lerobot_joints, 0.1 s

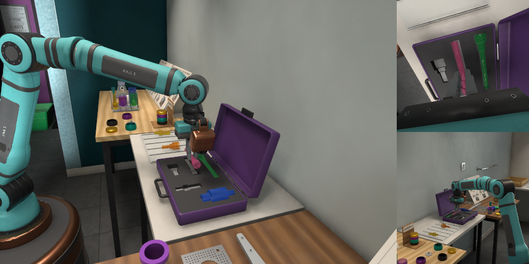R joints 52 18 86 0 76 62, 536 -607 82, 0 0 -100, 91 -41 0, 12. Camera 43 -1137 452, 65 67 -37, 72 -69 4
{"j1.pos": 51.9, "j2.pos": 17.6, "j3.pos": 85.8, "j4.pos": 0.0, "j5.pos": 76.3, "j6.pos": 62.0, "grip.pos": 11}

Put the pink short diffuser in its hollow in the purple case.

{"j1.pos": 51.9, "j2.pos": 17.7, "j3.pos": 86.1, "j4.pos": 0.0, "j5.pos": 75.8, "j6.pos": 62.0, "grip.pos": 4}
